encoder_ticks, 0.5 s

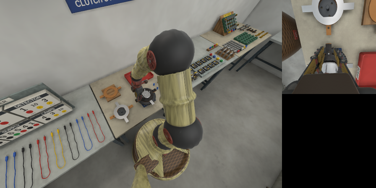R joints 10 -4 35 116 1 33 -100, 419 -69 121, -1 1 -100, 100 -1 -1, 37. Torso joints 253. Camera 34 152 880, 44 -29 -85, -55 -83 0
2166,2004,2449,3368,2055,2425,905,37,253

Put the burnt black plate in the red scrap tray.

2163,2027,2476,3364,2048,2374,913,37,253
